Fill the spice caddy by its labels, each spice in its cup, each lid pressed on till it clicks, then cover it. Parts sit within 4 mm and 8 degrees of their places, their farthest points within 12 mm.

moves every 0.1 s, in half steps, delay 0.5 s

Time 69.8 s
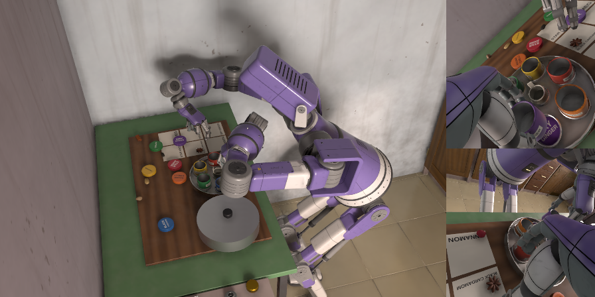C542 R464819636500600500582500443078t515500625i524594626m506593626r490540566e501786683 L501822591510600499600490501045t515485624i524425625m506425625r490457556e502768518

L498538498
L498546498
L500544500
L500532500
L500518500
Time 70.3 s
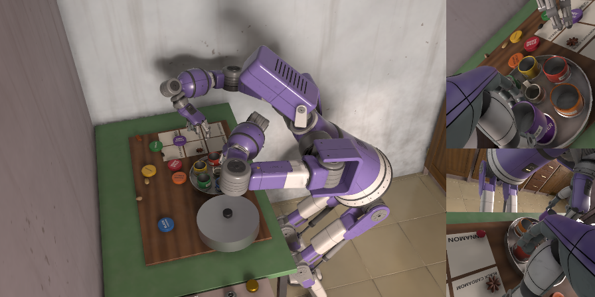C542 R464819636500600500582500443078t515500625i524594626m506593626r490540566e501786683 L501823591510599500599490501045t515485624i524425625m506425625r490457556e501769519

L496510499500500502500
L496506501499500504500
L504506501501500512500
L510506500500500518500
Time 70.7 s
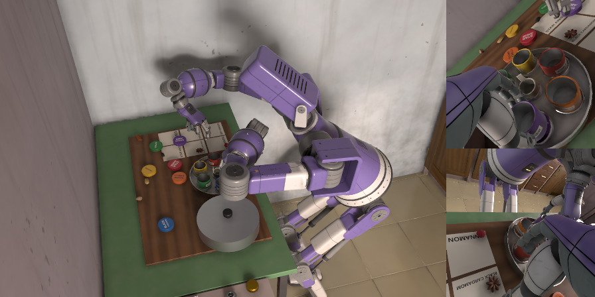C542 R464819636500600500582500443078t515500625i524594626m506593626r490540566e501786683 L501832591510599500599490501045t515485624i524425625m506425625r490457556e501775519

L508504500501500512500
Le499492504
L500500500
hold
